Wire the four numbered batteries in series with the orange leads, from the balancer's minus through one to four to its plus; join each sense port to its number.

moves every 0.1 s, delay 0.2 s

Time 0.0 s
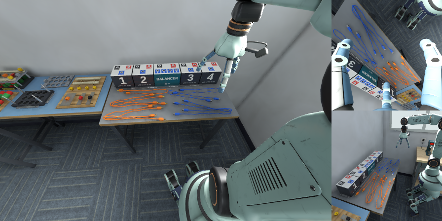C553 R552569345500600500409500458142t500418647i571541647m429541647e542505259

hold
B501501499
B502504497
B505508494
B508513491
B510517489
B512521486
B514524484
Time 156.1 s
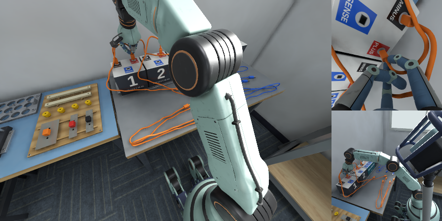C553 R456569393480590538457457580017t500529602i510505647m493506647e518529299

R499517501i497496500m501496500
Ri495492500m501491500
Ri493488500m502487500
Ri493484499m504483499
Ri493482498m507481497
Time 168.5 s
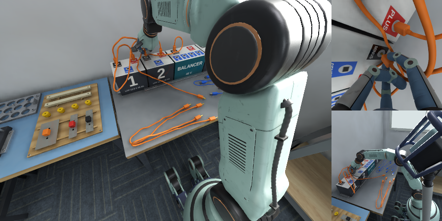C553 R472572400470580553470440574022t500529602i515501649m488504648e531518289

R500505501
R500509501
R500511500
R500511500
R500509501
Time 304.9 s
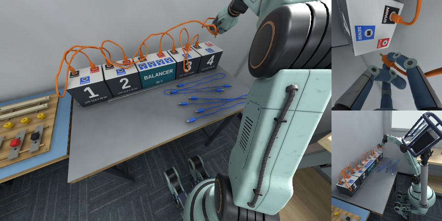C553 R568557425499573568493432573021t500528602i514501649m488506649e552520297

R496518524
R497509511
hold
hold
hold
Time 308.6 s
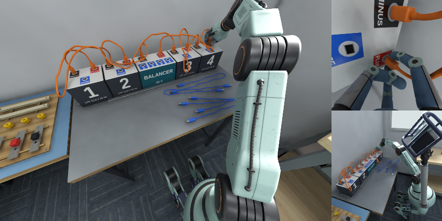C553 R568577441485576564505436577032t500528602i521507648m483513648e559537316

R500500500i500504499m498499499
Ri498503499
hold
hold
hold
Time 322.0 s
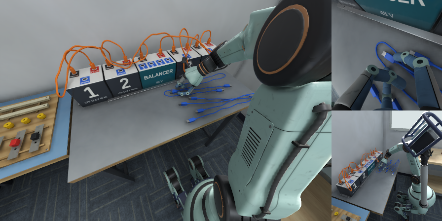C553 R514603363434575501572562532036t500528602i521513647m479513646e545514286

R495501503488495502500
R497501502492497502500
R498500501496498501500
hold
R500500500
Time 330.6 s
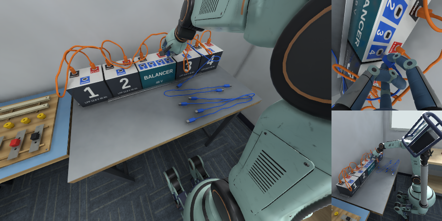C553 R503571393471574560476434571021t500528602i512502649m486503649e541508272

R500505500
hold
hold
hold
hold
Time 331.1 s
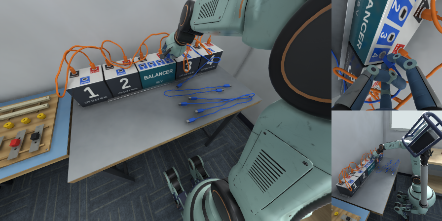C553 R503573393471574560477433571021t500528602i512503649m486503649e541509272

R500504500
R500508500
R500510500
R499510500
hold
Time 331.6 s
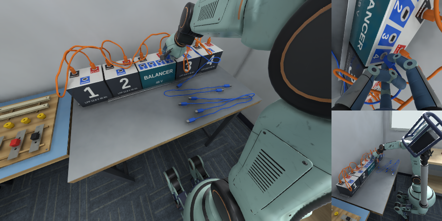C553 R503574393471574561477433571021t500528602i512503649m486504649e541509272

R499507501
hold
hold
Ri501502499m500501499
Ri513508500m489506500
Ri511506499m486507500
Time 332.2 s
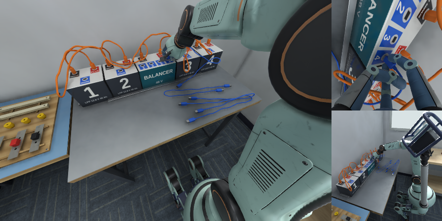C553 R503575393471574561477433570021t500528602i512505649m486505650e541509272

R500501501499500500500i513507500m485508500
Ri503502499m498503499
Ri498500499m505500498
Ri495499499m508498498
hold
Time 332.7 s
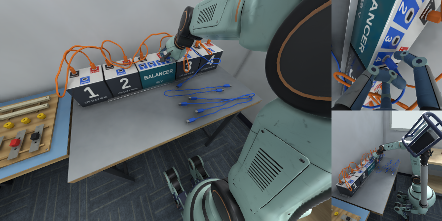C553 R503576393471575560476434571042t500528602i525512648m472513649e541509273

Ri498500499m503499499
hold
hold
hold
R499497501498499498500
R499493502495498496500
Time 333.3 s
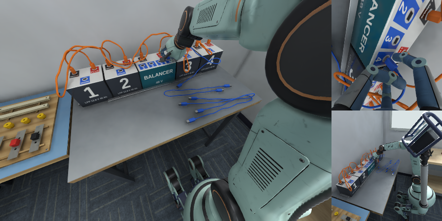C553 R503576393471575560476434571033t500528602i520511647m480511647e541509273

R499490503492498495500
R499488503490498493500
R499487504490497493500
R500487504490497493500
R500490503492498494500
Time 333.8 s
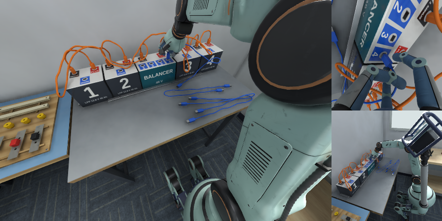C553 R502572394476584549468446578033t500528602i520511647m480511647e540511278

R499493502494499496500
hold
hold
hold
R500500500
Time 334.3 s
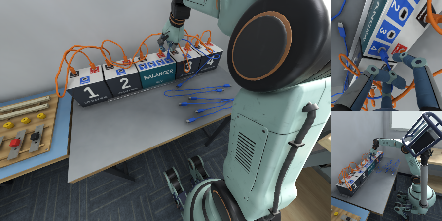C553 R502568394482591538462458582033t500528602i520511647m480511647e537515286

Ri498499500m501500499
Ri487493500m513493499
hold
hold
hold
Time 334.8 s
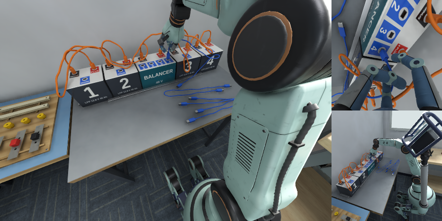C553 R502568394482591538462458582025t500528602i514508647m486508647e537515286

hold
Ri496498498m505497499
Ri494497497m507497498
Ri493496497m508496498
Ri491496496m508496497
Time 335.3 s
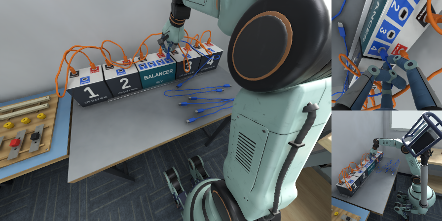C553 R502568394482591538462457582016t500528602i509505647m492505647e537515286

Ri489496494m508496496
Ri486497493m508496495
hold
hold
R500504500
R500508500
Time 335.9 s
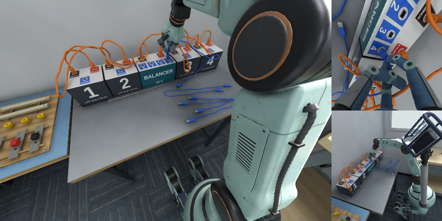C553 R502568394482590539462457582015t500528602i509503647m492503647e537515286

R500512499
R500516500499500499500i497501499m502501499
R500519501m503500499
R500519501i496498498m505498498
R500517501i493494497m508494497
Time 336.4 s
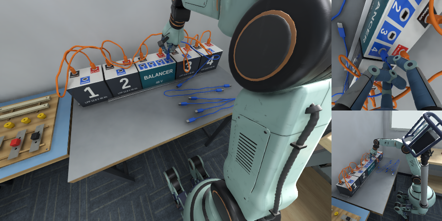C553 R502570395482590539462457582017t500528602i508506647m491506647e537515286

R500517502i492489495m510489496
Ri490484494m512485494
hold
hold
R499514501
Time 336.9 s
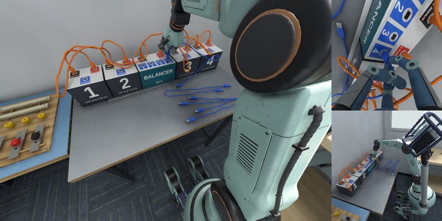C553 R503571395481589541462455581019t500528602i510508648m491508648e538514286

R499509501
R500503500
R500498499
R500497499i496500498m502501498
Ri493503496m504503496
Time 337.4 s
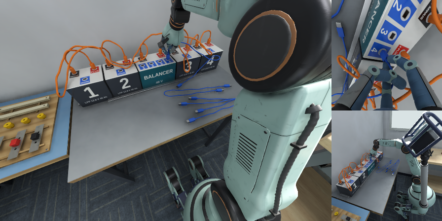C553 R502570395482590539462457582016t500528602i510504648m491503648e538515286

Ri491505495m505506495
Ri489504494m508505494
Ri489501494m511503494
Ri489498495m514500495
R500497500
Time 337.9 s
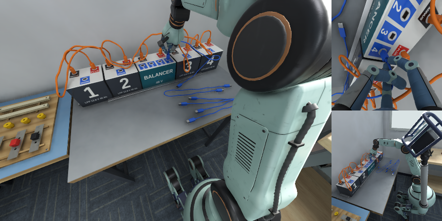C553 R502570394482591538462458582018t500528602i507507646m490507646e537515286

R500496500
hold
hold
Ri509505500m490505500
Ri512507498m488507498
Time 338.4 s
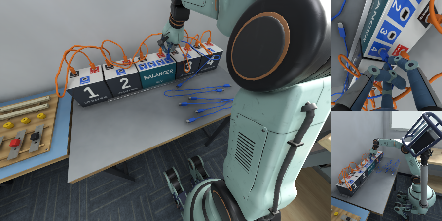C553 R502569394482591538462458582017t500528602i508507647m491507647e537515286

Rm488507498
Ri508503500m492504500
Ri502499501m498500501
Rm501498502
hold
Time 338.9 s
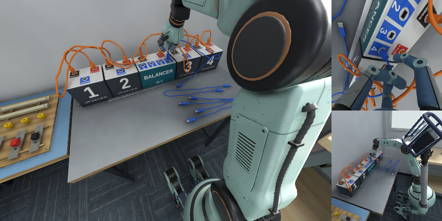C553 R502569394482591538462458582034t500528602i519513645m480513645e537515286

hold
Ri499499500
hold
hold
hold
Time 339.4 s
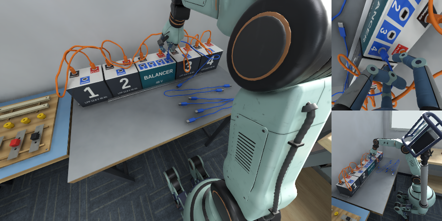C553 R502569394482591538462458582032t500528602i518511646m481511647e537515286

hold
R500502500
hold
hold
hold
hold
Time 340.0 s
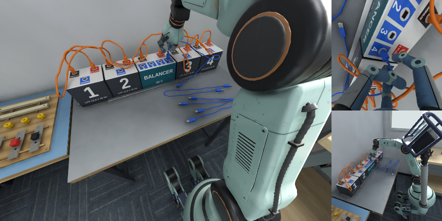C553 R502569394482591538462458582031t500528602i518511646m481511647e537515286

R502498488
R504495474
R506493464500503500500
R507496462499507499500
R507502468497513498500
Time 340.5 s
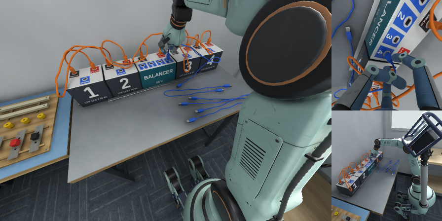C553 R503568389482591538462458582031t500528602i518511646m482511647e539512281

R506507475496520497500
R506513481497523496500
R507517483499523496500
R507521485501523497500
R507525488503523497500
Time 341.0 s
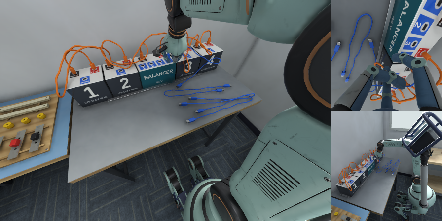C553 R508571372500592538489462592031t500528602i518511646m482511647e542508268

R506528491505523497500
R506529493508523498500
R506533496510522500500
R505533499511519501500
R503529501509514501500
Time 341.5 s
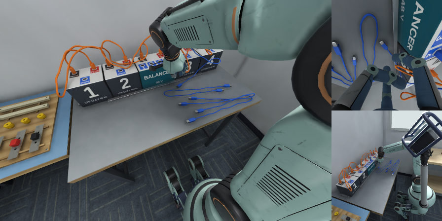C553 R512584367520589542523454586031t500528602i518511646m482511647e542507267

R502523502506508502500
R502512501503503501500
R501504500
hold
hold
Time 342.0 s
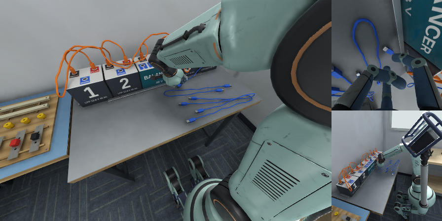C553 R514597368528583549541444572031t500528602i518511646m482511647e540508271

Ri503502501m497502500
hold
hold
hold
Ri501500500
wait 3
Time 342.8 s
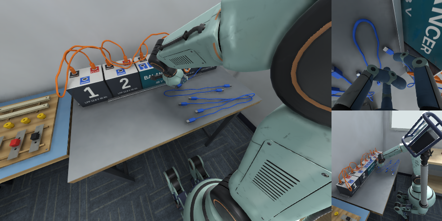C553 R514597368528583549541444572036t500528602i521512647m479512647e540508271

hold
hold
R504505507500502500500
R508511514500504500500
R511518518500504500500
R512522518500504500500
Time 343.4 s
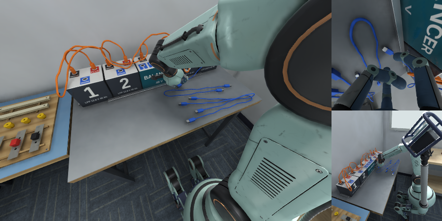C553 R515599370529583548542444571036t500528602i521512647m479512647e539509272

R508521513500503500500
R505517508
R502509503
hold
hold
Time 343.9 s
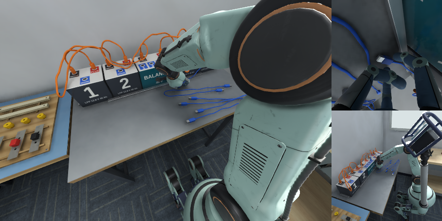C553 R520609377531583546546444569036t500528602i521512647m479512647e535513280

hold
R498499499
R496499498
hold
hold
hold
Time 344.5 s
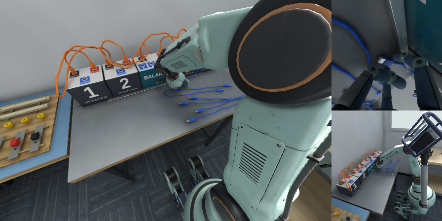C553 R519609376531583546546444569036t500528602i521512647m479512647e535513281

Ri486492498m514492498
hold
Ri485491497m515491497
Ri484491495m515491496
Ri483492494m517492495
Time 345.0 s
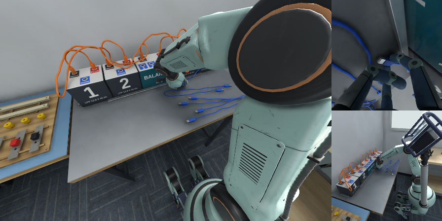C553 R519609376531583546546444569025t500528602i514508647m485508647e535513281

Ri482492493m519493493
hold
Ri481494492
hold
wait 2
R493498493
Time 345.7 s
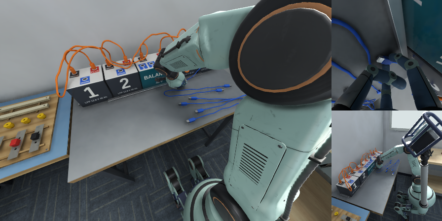C553 R519608376531583547546444569022t500528602i513505650m487505649e535513280

R486493485500501501500
R480491480500507500500
R476492478500513500500
R474496477500516500500
R475497477500517500500
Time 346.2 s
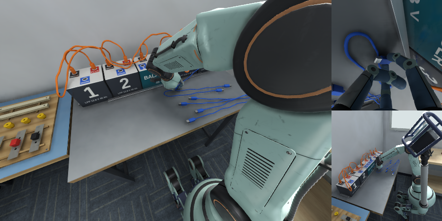C553 R512605369534583545551444565021t500528602i513501649m486504649e535512278

R475500477499517500500
R476502478499516500500
R475505478500516500500
R476507478500516500500
R480509482500513500500
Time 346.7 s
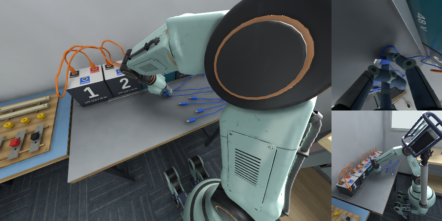C553 R499605356546583532568444547021t500528602i513501649m486504650e528515281

R487509488499509500500
R494506494499505500500
R498503498
hold
hold
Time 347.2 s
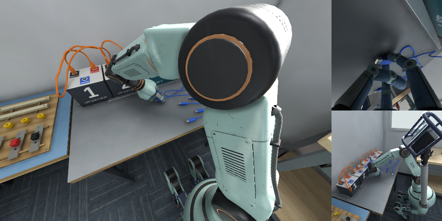C553 R491608349551582523575443534021t500528602i513503649m486505650e521519284

hold
R500502500498500505500
R501501500496500509500
R502500500494499513500
R502500501493499515500
R503500501492500517500
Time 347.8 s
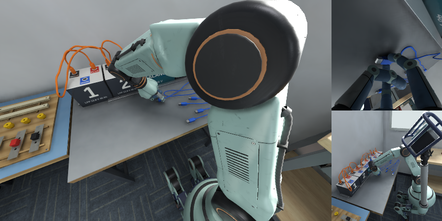C553 R491608349546586521579449535022t500528602i513504649m487506650e523517284

R503500501492500517500
R503500501492499517500
R503501501493499517500
R503501502493500517500
R503501502493500517500
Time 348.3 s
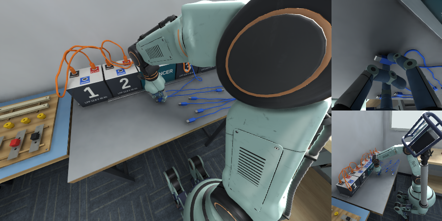C553 R492607349516598507590483541021t500528602i513503649m487506650e531513280

R503501502493500517500
R503501502493500516500
R503502502493500517500
R503502502493500517500
R503502502493499517500
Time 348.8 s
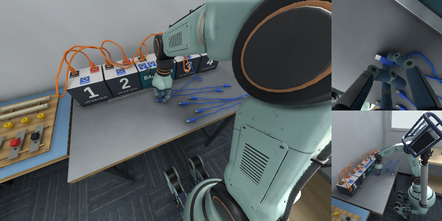C553 R493607349489599495591512541021t500528602i513502649m487506650e536512280

R503503502493499517500
R503503502493500517500
R502503501493500517500
R502503501493500517500
R503503502493500517500
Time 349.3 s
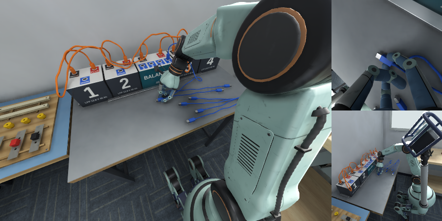C553 R493607349457588480580548536021t500528602i513501649m487504649e538514284

R503503502493500517500
R503503502494500516500
R503503501495500513500
R502502501496500510500
hold
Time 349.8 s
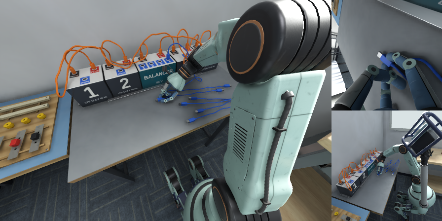C553 R494607350433568470562573528021t500528602i513500649m487503649e540518294

hold
hold
R508490498
R517479496501499500500
R525471496508495498500
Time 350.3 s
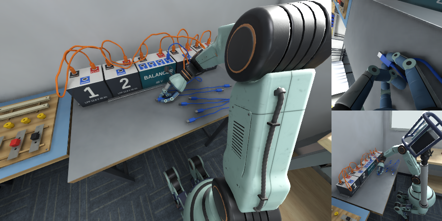C553 R494607350429563468557578526021t500528602i513500649m487503649e541520297

R529470498515491494500
R531470500520489492500
R532471502521487492500
R533473505521487492500
R534475508521487492500
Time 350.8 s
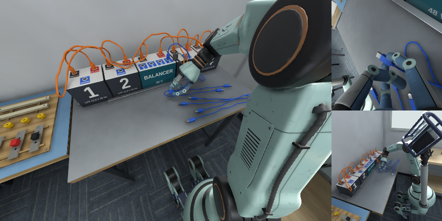C553 R509592349438575476558564551021t500528602i513500649m487503649e544513285

R533478509521487492500
R533479511521488491500
R534479512521488491500
R534480513521488492500
R535481516522487492500
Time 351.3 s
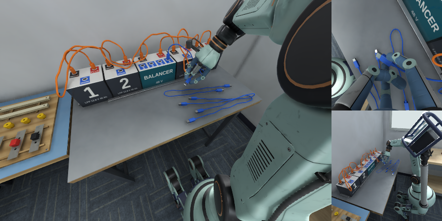C553 R528579355454589496549529583021t500528602i513500649m487503649e544509273

R533484517521488491500
R533485518521488491500
R532486519521488492500
R532486521521488492500
R531487523521488492500
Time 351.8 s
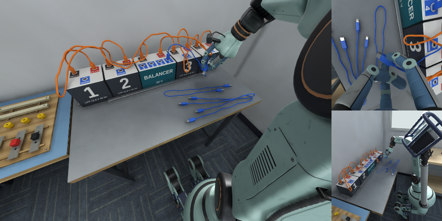C553 R547570365465591524528486595021t500528602i513500649m487503649e543507267

R531489526522488491500
R529491528521488491500
R527493530521488492500
R525494532522488492500
R521497534522488492500
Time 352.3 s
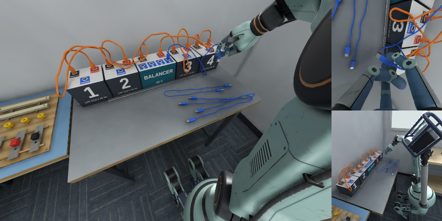C553 R564563380469580551501447585021t500528602i513500649m487503649e544508269

R516499538520489492500
R510502544514493495500
R503505549507496498500
R493510551
R485512547501500500500
